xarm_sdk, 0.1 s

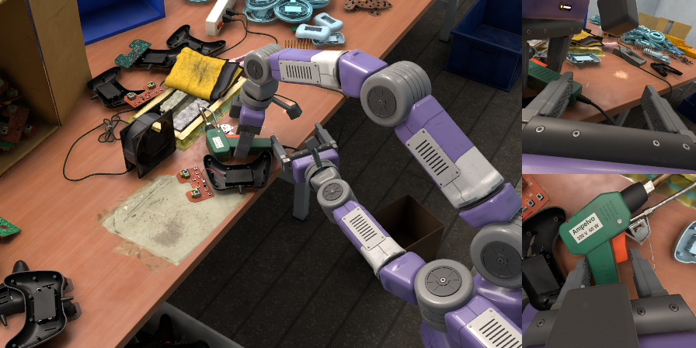R 431 -639 23, 23 -6 -97, -18 -98 2, 58. L 312 -613 47, 19 -98 -7, -98 -19 7, 94. Camera 561 485 1043, -11 -70 -70, -99 15 0
right.set_servo_cartesian([431.5, -639.3, 22.7, 179.1, -13.7, -10.2])
right.set_gripper_position(525)
left.set_servo_cartesian([312.3, -613.0, 47.3, 135.3, -84.4, -34.4])
left.set_gripper_position(850)

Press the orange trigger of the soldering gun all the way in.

right.set_servo_cartesian([433.1, -640.2, 22.0, 179.1, -13.7, -10.3])
left.set_servo_cartesian([312.3, -613.0, 42.3, 131.1, -83.3, -30.2])
